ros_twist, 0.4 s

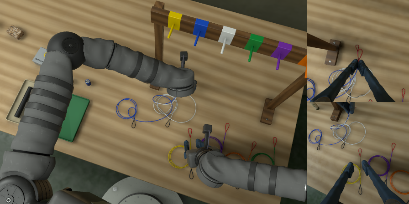R 387 -66 77, 32 29 -90, 56 -82 -7, 26. L 580 64 64, 32 6 -94, 16 -99 -1, 0. Camera 178 -36 1142, 26 15 -95, 44 -90 -2

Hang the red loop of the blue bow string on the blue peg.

right_twist: {linear: {x: 0.062, y: 0.040, z: 0.024}, angular: {x: -0.08, y: -0.07, z: -0.46}}
right_gripper: {position: 0.026}
left_twist: {linear: {x: -0.031, y: -0.023, z: -0.050}, angular: {x: -0.04, y: 0.57, z: -0.25}}
left_gripper: {position: 0.000}
